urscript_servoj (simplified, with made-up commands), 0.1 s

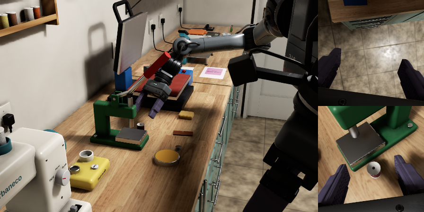R joints -20 61 14 97 -54 8 -142, 448 -446 91, 53 49 -69, 68 -73 0, 74. L joints 38 119 -19 133 -68 34 -88, 320 410 386, 23 -21 -95, -63 -78 2, 94. Torso joints 555. Base. Camera 464 713 643, -6 -91 -42, -100 6 0
right: servoj([-0.3494, 1.0715, 0.2433, 1.6886, -0.9456, 0.1453, -2.4719])
right: rq_move(54)
left: servoj([0.6652, 2.0831, -0.3348, 2.3217, -1.1888, 0.5977, -1.5385])
left: rq_move(0)
set_torso([0.555])
set_base([0.000, 0.000, 0.0000])

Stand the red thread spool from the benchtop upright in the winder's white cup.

right: servoj([-0.3411, 1.0690, 0.2294, 1.6797, -0.9405, 0.1447, -2.4783])
set_base([0.000, 0.000, 0.0001])
